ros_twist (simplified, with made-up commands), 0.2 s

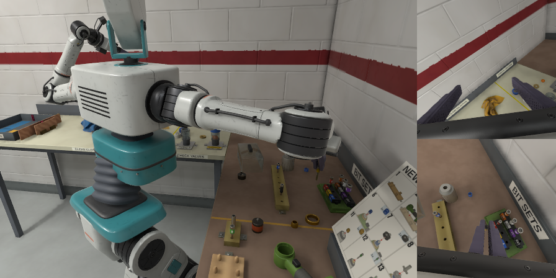R 486 -466 118, 54 4 -84, 6 -100 0, 9. L 358 482 467, 88 15 -45, 4 -97 -24, 128. Base. Camera -379 -713 564, 69 62 -38, 66 -75 -2

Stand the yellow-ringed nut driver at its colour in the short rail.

right_twist: {linear: {x: 0.017, y: -0.175, z: -0.026}, angular: {x: 0.00, y: 0.00, z: 0.00}}
right_gripper: {position: 0.000}
left_twist: {linear: {x: 0.000, y: 0.000, z: 0.000}, angular: {x: 0.00, y: 0.00, z: 0.00}}
left_gripper: {position: 0.128}
cmd_vel: {linear: {x: 0.000, y: 0.000}, angular: {z: 0.00}}
